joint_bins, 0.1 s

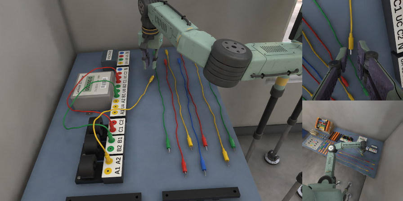R joints -6 102 84 94 -101 -90 45, 630 -373 91, 3 -8 -100, 72 -69 8, 18. Torso joints 620. Base. Camera 924 365 617, -27 -69 -68, -91 41 -6

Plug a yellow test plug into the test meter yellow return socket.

130 125 131 125 129 127 129 38 128 128 128 128
